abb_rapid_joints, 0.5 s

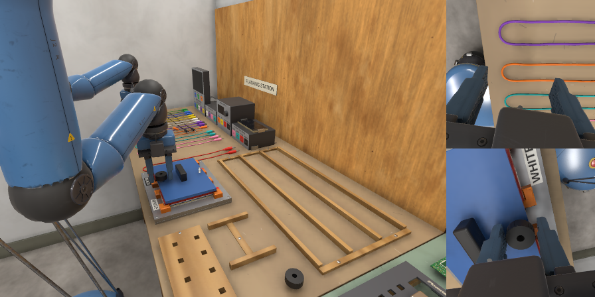R joints -25 -11 118 0 -107 152, 333 -96 48, 0 0 -100, -80 60 0, 39. L joints 12 24 79 0 -103 38, 570 317 76, 0 0 -100, 76 -65 0, 76. Torso joints 688. Base. Camera -53 -601 405, 73 54 -42, 59 -81 -2
T_ROB_R: MoveAbsJ [-25.2,-11.4,118.2,0.0,-106.6,152.1], vmax, fine, tool0;
T_ROB_R: g_MoveTo 38.9;
T_ROB_L: MoveAbsJ [11.7,24.1,79.4,-0.1,-103.2,37.7], vmax, fine, tool0;
T_ROB_L: g_MoveTo 76.2;
Set_torso [688.1];
Set_base [0.0,0.0,0.0];

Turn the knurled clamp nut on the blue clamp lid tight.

T_ROB_R: MoveAbsJ [-25.2,-11.4,118.0,0.1,-106.6,84.2], vmax, fine, tool0;
Set_base [0.1,0.0,0.0];
